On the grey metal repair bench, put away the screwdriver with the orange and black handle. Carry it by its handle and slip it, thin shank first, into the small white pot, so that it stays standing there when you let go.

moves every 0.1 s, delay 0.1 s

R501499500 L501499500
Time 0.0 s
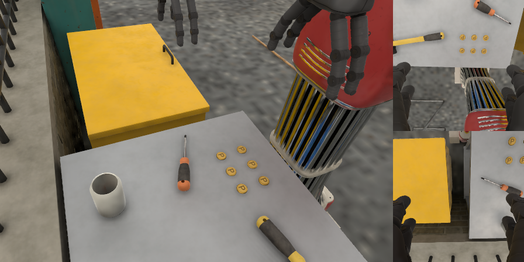C545 R494572417500600500540500408126t518426647i518574647m482574647r482426647e513526495 L551552345500600500460500592126t518574647i518426647m482426647r482574647e619508302

R501498501 L496503502500499500500t500496500i500504500m500504500r500496500
L488509503500497500500t500493500i500507500m500507500r500492500
R500497503 L480517506499492500500t500490500i500510500m500510500r500490500
R499497505 L475523507499486501500t500490500i500510500m500510500r500490500
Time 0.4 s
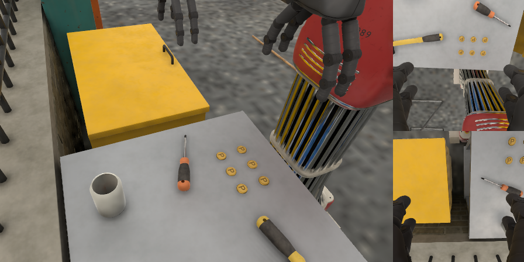C545 R494572417500600500540500408126t518426647i518574647m482574647r482426647e513526496 L548555345500600500457500590121t518568647i518432647m482432647r482568647e617509302

R498496507 L473527508499483501500t500491500i500511500m500511500r500490500
R498495509 L473529508499482501500t500493500i500511500m500511500r500489500
R497494510 L473530508499482501500t500495500i500511500m500511500r500489500e477503512
R496493512 L473532508499481502500t500495500i500511500m500511500r500489500
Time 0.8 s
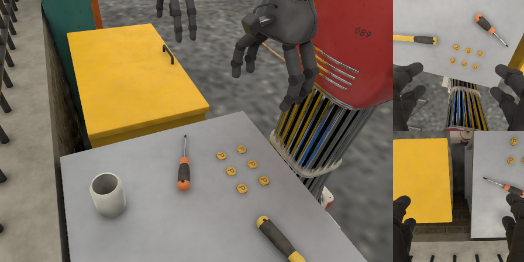C545 R493571420500600500540500408126t518426647i518574647m482574647r482426647e513526497 L536567348500600498437501578096t518557647i518445647m482445647r482555647e608510305

R497493512 L473533507499481502500t500494500i500511500m500511500r500489500
R497493512 L474535507499481501500t500493500i500504500m500504500r500496500
R497493511 L474535507499482501500t500492500i500504500m500504500r500495500
R496493512 L475537508499482501500t500491500i500503500m500503500
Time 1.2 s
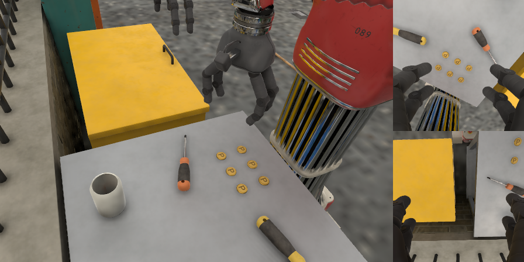C545 R491568424500600500540500408126t518426647i518574647m482574647r482426647e514526501 L525581350500600497419502558078t518550647i518455647m482455647r482545647e597513310

R497493512 L477537507499482502500t500499500i500508499m500508499r500492499
R497494512 L479538506499482502500t500489499i500525496m500525496r500476496e478514514
R497494511 L480539505499482502500t500501500i500499500m500499500r500501500e478515515
R497494510 L481541505499481501500t500499500i500493501m500493501r500507501e479517515
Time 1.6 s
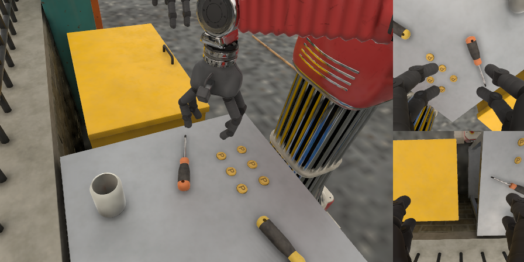C545 R489567428500600500540500408126t518426647i518574647m482574647r482426647e514526504 L516595352499600496408501538063t518543647i518465646m482465646r482535646e587520316

R497495509 L483541504499482501500t500502500
R498495507 L485541503499482501500r500505500
R499496505 L487541503499484501500
R500497503 L490539502500487501500
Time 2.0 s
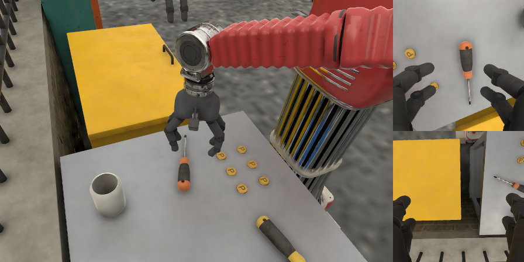C545 R488565432500600500540500408126t518426647i518574647m482574647r482426647e515526507 L508615353501600494400501509067t518542647i518458647m482458647r482542647e578528321

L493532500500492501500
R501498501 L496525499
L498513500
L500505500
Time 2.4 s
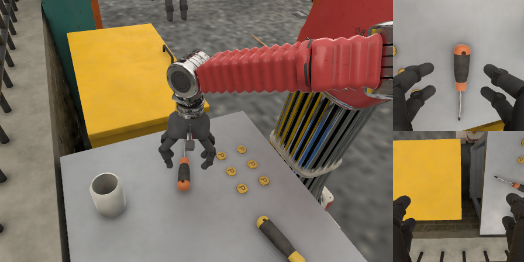C545 R487565433500600500540500408126t518426647i518574647m482574647r482426647e515526507 L505627353501600494400501500068t518542647i518458647m482458647r482542647e573536324

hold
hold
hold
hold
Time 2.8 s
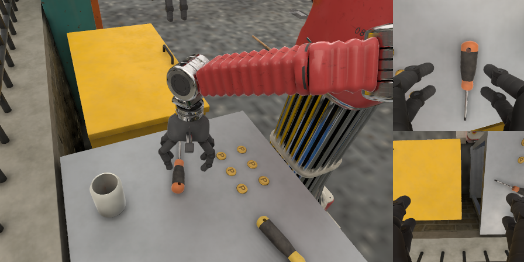C545 R487564433500600500540500408126t518426647i518574647m482574647r482426647e515525507 L505629353501600494400501500068t518542647i518458647m482458647r482542647e573538324

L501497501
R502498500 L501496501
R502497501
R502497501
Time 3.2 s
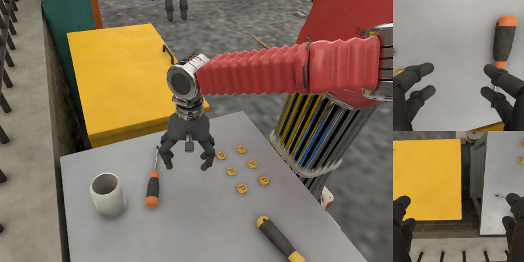C545 R487564433500600500540500408126t518426647i518574647m482574647r482426647e515526507 L505628354500600494400500500068t518542647i518458647m482458647r482542647e573537324

hold
hold
L493497495500500501500t500498500i500502500m500502500r500498500
L484495490500499501500t500496500i500505500m500505500r500495500
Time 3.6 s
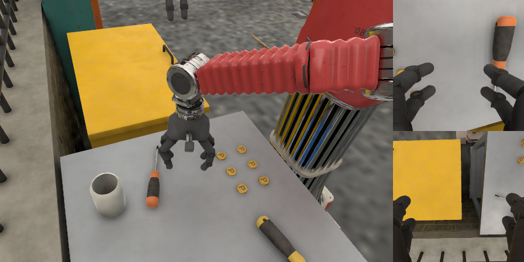C545 R488564433500600500540500408126t518426647i518574647m482574647r482426647e515525507 L504628353500600494400500500068t518542647i518458647m482458647r482542647e573537324

R501499500 L473490484500498502500t500490499i500514498m500514498r500486498
L467488481499498502500t500498500i500503500m500503500r500497500
L467492480499498502500t500503500i500497500m500497500r500504500
L473501483500499502500
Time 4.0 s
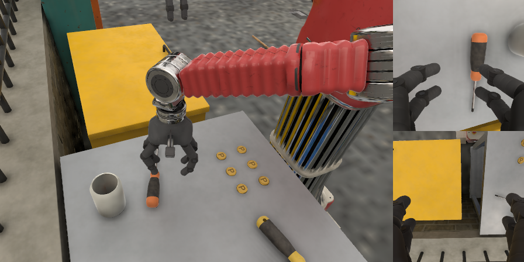C545 R488564433500600500540500408126t518426647i518574647m482574647r482426647e515525507 L493625346498600493400498498054t518536646i518466646m482466646r482534646e570540328

L482509488500499502500
L490512493i500498500m500498500
L497508498
hold
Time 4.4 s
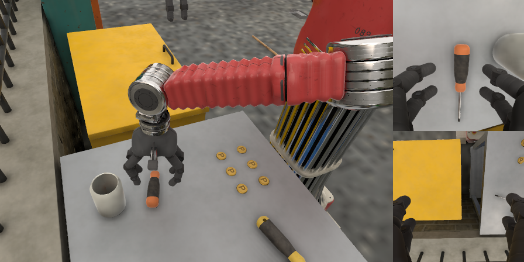C545 R488564433500600500540500408126t518426647i518574647m482574647r482426647e515525507 L486629341497600493400497496063t518540646i518461647m482461647r482540646e566547333

hold
hold
L499505500t500496500i500504500m500504500r500496500
L498513500t500495500i500505500m500505500r500495500
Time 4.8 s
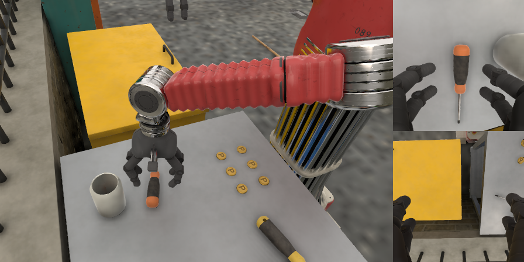C545 R488564433500600500540500408126t518426647i518574647m482574647r482426647e515525507 L486629341497600493400497496063t518540646i518460647m482460647r482540646e566547333

L498520500t500495500i500505500m500505500
L498523499499500501500t500495500i500505500m500505500r500495500
L498521500t500495500i500505500m500505500r500495500
L499516500t500495500i500505500m500505500
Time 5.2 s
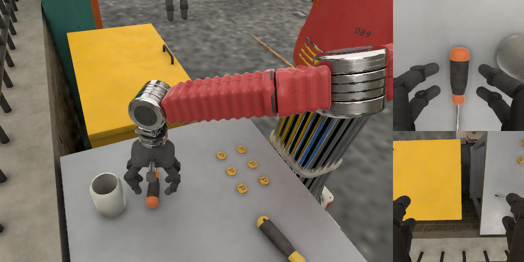C545 R488564433500600500540500408126t518426647i518574647m482574647r482426647e515525507 L485638341496600492400496496051t518534647i518466647m482466647r482534646e565553335

L500511500t500496500i500505500m500505500r500495500
L501506499r500497500
L501502500t500493499i500510498m500510498r500490499
Lt500499500i500501500m500501500r500499500
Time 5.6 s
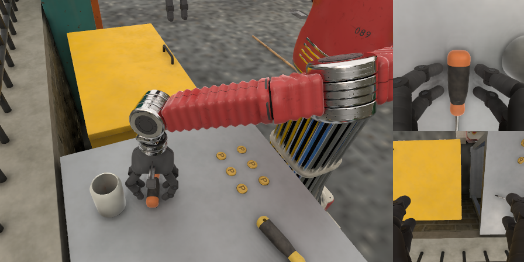C545 R488564433500600500540500408126t518426647i518574647m482574647r482426647e515525507 L485643340496600492400496496041t518529647i518471647m482471647r482530646e564557337

Lt500501500
Lt500499501i500501501m500501501r500500501
Lt500496500i500504500m500504500r500496500
Lt500495500i500505500m500505500
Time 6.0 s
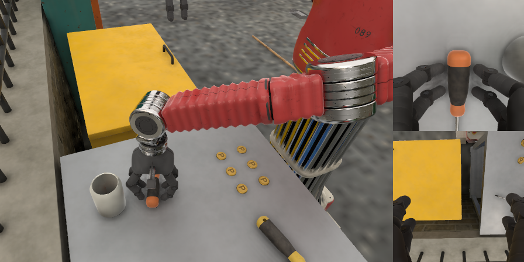C545 R488564433500600500540500408126t518426647i518574647m482574647r482426647e515525507 L484643341496600492400496496038t518527647i518473647m482473647r482528646e564557337

Lt500495500i500505500m500505500r500495500
Lt500495500i500505500m500505500r500496500
Lt500495500i500505500m500505500r500496500
Lt500500499i500500499m500501500r500495500
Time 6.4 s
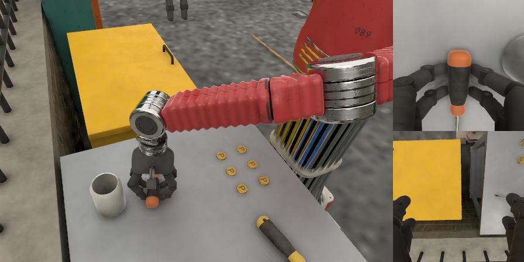C545 R488564433500600500540500408126t518426647i518574647m482574647r482426647e515525507 L484643341496600492400496496027t518522647i518478647m482479647r482522646e564557337

Lt500498499i500502499m500502499r500499500
Lt500493498i500510497m500509497r500492498
Lt500487496i500518494m500517494r500486495
Lt500484495i500522492m500522492r500480492
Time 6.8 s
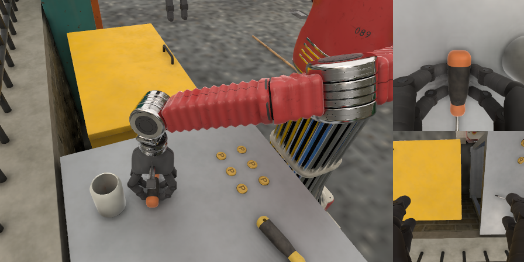C545 R488564433500600500540500408126t518426647i518574647m482574647r482426647e515525507 L484643341496600492400496496025t518521647i518479646m482480646r482520647e564557336

Lm500520492
hold
hold
L501487501
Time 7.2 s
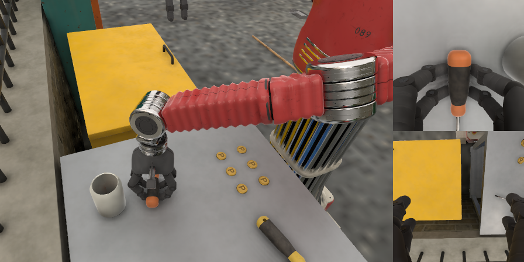C545 R488564433500600500540500408126t518426647i518574647m482574647r482426647e515525507 L485643340496600492400496496024t519520647i518480646m482481646r482520646e564557337

L501475501
L502458499498501500500
L503450495495502500500e503464496
L501445489490505500500
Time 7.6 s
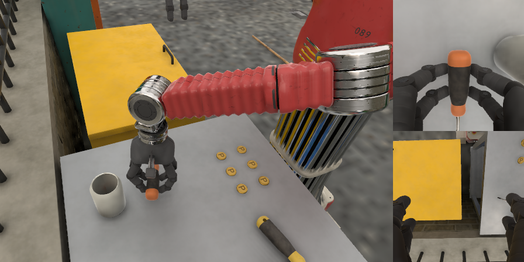C545 R488564433500600500540500408126t518426647i518574647m482574647r482426647e515525507 L485632340496599490400496497024t519520647i518480646m482481646r482520646e565551335

L500446483486507500500
L499451480484508501500
L497453479483508502500
L495456480483508502500e504480503
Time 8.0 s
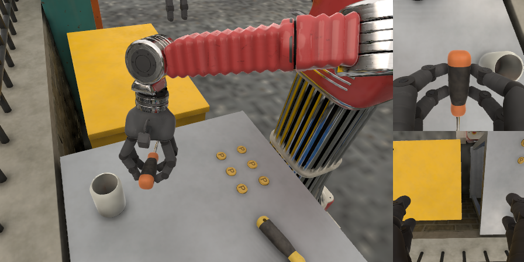C545 R488564433500600500540500408126t518426647i518574647m482574647r482426647e515525507 L485611332494596471400496508024t519520647i518480646m482481646r482520646e567536335

L493459483483508503500e502485503
L492462485483508503500
L491465487483508504500
L490468489483508504500e503490504
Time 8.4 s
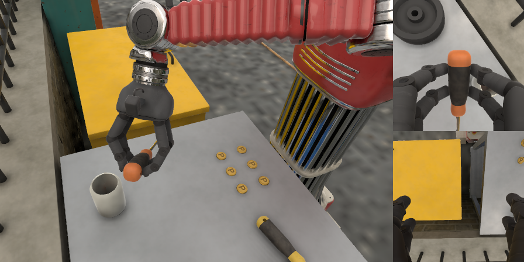C545 R488564433500600500540500408126t518426647i518574647m482574647r482426647e515525507 L481595325487586450402497520024t519520647i518480646m482481646r482520646e568528337

L489471491483508505500e502493503
L488476493484508505500e501494504
L487478496484508506500e501495504
L487480499484509507500e499500501
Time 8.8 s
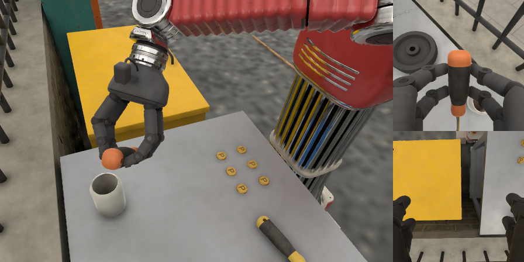C545 R488564433500600500540500408126t518426647i518574647m482574647r482426647e515525507 L476584320475571434405497532024t519520647i518480646m482481646r482520646e569524338

L486483501484509507500e498503501
L486487502484508507500e497506502
L486489505484508508500e496506504
L486493507484508508500e496509504
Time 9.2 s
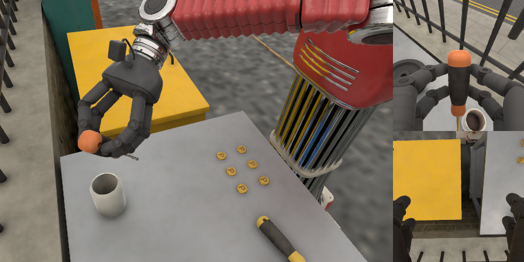C545 R488564433500600500540500408126t518426647i518574647m482574647r482426647e515525507 L470577320461551423410498544024t519520647i518480646m482481646r482520646e568525339

L486493509485509509500e495510503
L488498512486508509500e495511505
L488500514486508510500
L489501515487508509500
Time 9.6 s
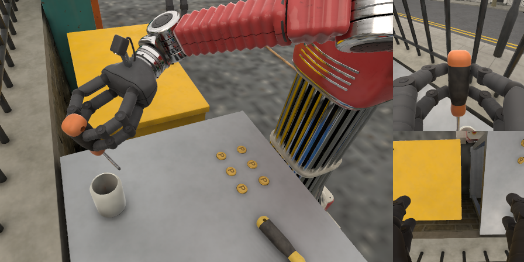C545 R488564433500600500540500408126t518426647i518574647m482574647r482426647e515525507 L463576323447529420416499555024t519520647i518480646m482481646r482520646e566529341

L492503514489507508500
L496505513492505506500
L499506512494503505500
L500502508497502503500
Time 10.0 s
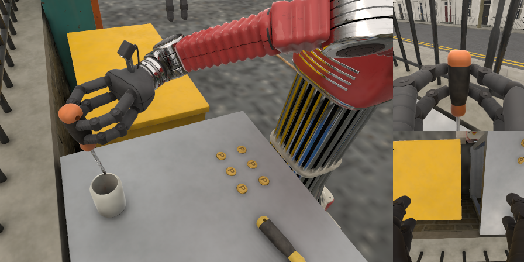C545 R488564433500600500540500408126t518426647i518574647m482574647r482426647e515525507 L459577329438511422421499562024t519520647i518480646m482481646r482520646e563533345

L501500503
hold
hold
hold
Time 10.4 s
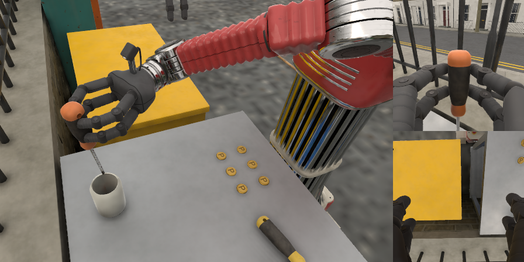C545 R488564433500600500540500408126t518426647i518574647m482574647r482426647e515525507 L459578330437509423422499563024t519520647i518480646m482481646r482520646e562534346

hold
L500505499
L499514497
L498525496499500500500
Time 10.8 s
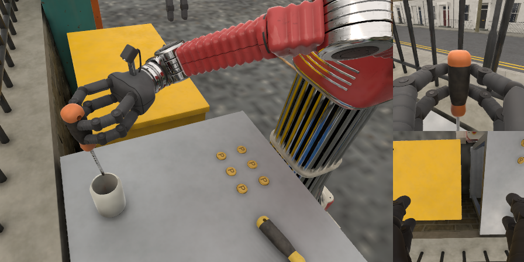C545 R488564433500600500540500408126t518426647i518574647m482574647r482426647e515525507 L459580330437509423422499563024t519520647i518480646m482481646r482520646e562535346

L497532496
L497536496499500500500
L497535495
L498531495
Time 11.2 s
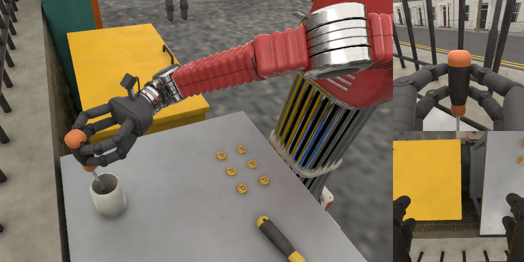C545 R488564433500600500540500408126t518426647i518574647m482574647r482426647e515525507 L457593328438508422422500563024t519520647i518480646m482481646r482520646e560545348

L498526497
L499519498
L499513499
L500508499t500485494i500519493m500518493r500480492
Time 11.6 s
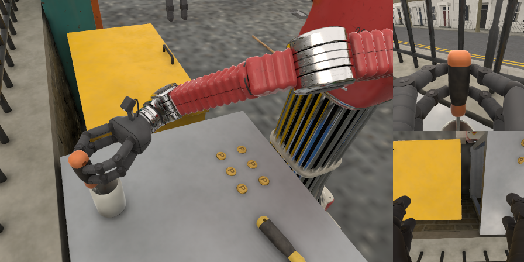C545 R488564433500600500540500408126t518426647i518574647m482574647r482426647e515525507 L456604326438508422422500563024t519520647i518480646m482481646r482520646e559554350

L500505500
hold
L501500500
hold
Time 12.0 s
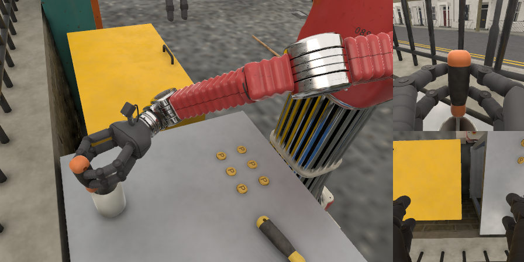C545 R488564433500600500540500408126t518426647i518574647m482574647r482426647e515525507 L456607326438508422422500563024t519520647i518480646m482481646r482520646e559557351

hold
hold
Lt500489496i500515495m500514495r500485494
Lt500496499i500505499m500505499r500495499
Lt500501500i500499500m500499500r500501500
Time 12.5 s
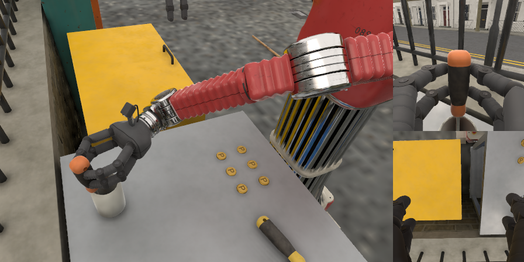C545 R488564433500600500540500408126t518426647i518574647m482574647r482426647e515525507 L456607326437508422422500563024t519520647i518480646m482481646r482520646e559557351

hold
Lt500501500
Li500500499m500499500r500501500
Lt500503500i500497500m500497500r500503500
Lt500507500i500493500m500492500r500507500
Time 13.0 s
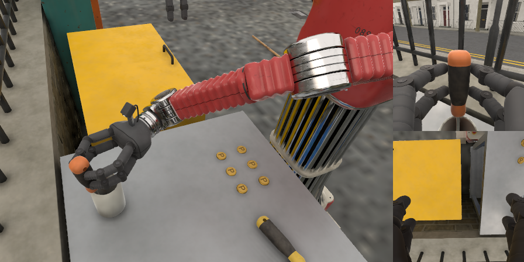C545 R488564433500600500540500408126t518426647i518574647m482574647r482426647e515525507 L456607326438508422422500563028t519522647i518478647m482479646r482522647e559557351

Lt500506499i500494500m500494500r500506500
Lt500503499r500504500
L502498502i500499500r500501500
L507497507t500503500i500497500m500496500r500503500
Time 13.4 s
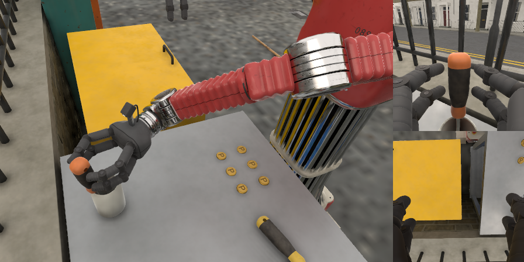C545 R488564433500600500540500408126t518426647i518574647m482574647r482426647e515525507 L456607326438508422422500563040t519529646i518472646m482473647r482528647e559557351

L513496514t500506500i500493500m500493500r500507500
L520493522t500509500i500490500m500490500r500510500
L526489528t500511500i500489500m500488500r500511500
L527484530t500510500i500490500m500489500r500510500e500475503
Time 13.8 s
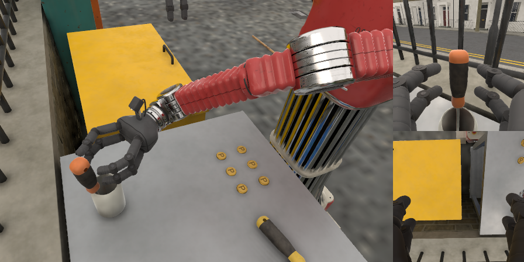C545 R488564433500600500540500408126t518426647i518574647m482574647r482426647e515525507 L460606332437508423422500563051t519534646i518466646m482467647r482534647e559554350

L526481529i500493500r500507500e501476503
L523479525e501477504
Re501497500 L519477521e501480502
L514482515
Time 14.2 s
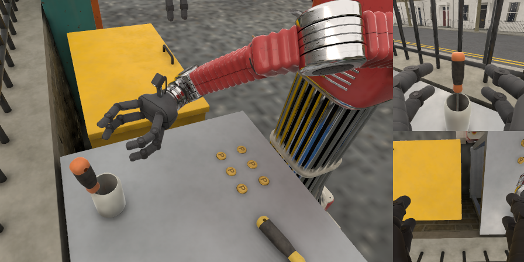C545 R488564433500600500540500408126t518426647i518574647m482574647r482426647e515525507 L470599344437508423422500563070t519543646i518457646m482457647r482543647e560543351

L509483510
L505491505
hold
hold
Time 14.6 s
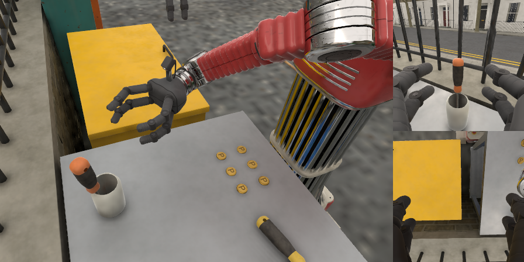C545 R488564433500600500540500408126t518426647i518574647m482574647r482426647e516525507 L474593348437508423422500563071t519544646i518456646m482456647r482544647e560538351

hold
hold
hold
hold
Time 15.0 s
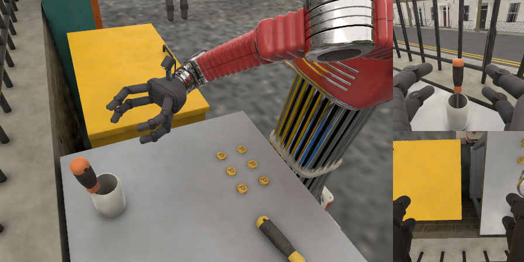C545 R488564433500600500540500408126t518426647i518574647m482574647r482426647e516525507 L474593348437508422422500563071t519544646i518456646m482456647r482544647e560538351

hold
hold
hold
hold
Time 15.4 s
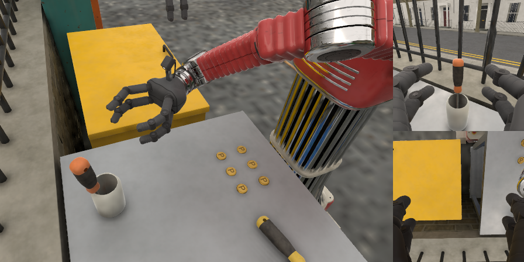C545 R488564433500600500540500408126t518426647i518574647m482574647r482426647e516525507 L474593348437508422422500563071t519544646i518456646m482456647r482544647e560538351

done
